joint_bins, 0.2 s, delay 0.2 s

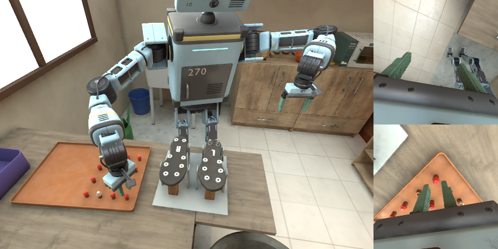R joints 80 51 -78 67 78 -79 -29, 533 -440 71, -2 -1 -100, 71 -71 0, 25. L joints 131 68 -118 122 97 -83 40, 377 330 248, 0 1 -100, -20 -98 0, 100. Torso joints 494. Base. Camera 1040 -307 768, -77 17 -62, 20 98 1

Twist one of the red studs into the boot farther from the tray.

125 126 128 124 127 132 126 57 128 128 128 128 128 128 128 232 128 128 128 128
